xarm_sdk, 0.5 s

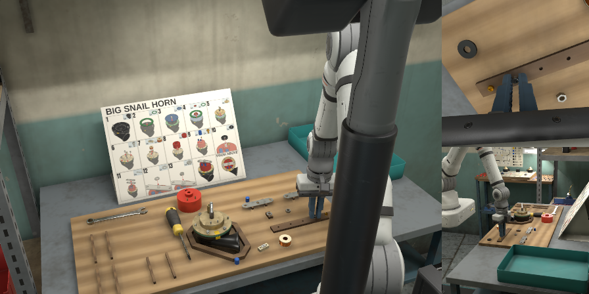R 474 -171 902, 0 0 -100, 31 95 0, 8. Base. Camera -400 420 1704, 82 -29 -50, -34 -94 -1
arm.set_servo_cartesian([473.7, -171.2, 901.8, -180.0, -0.3, 162.1])
arm.set_gripper_position(63)
base.move(0.0, 0.0, 0.0)

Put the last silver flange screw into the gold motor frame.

arm.set_servo_cartesian([479.8, -149.1, 949.4, -180.0, -0.3, 160.9])
arm.set_gripper_position(40)
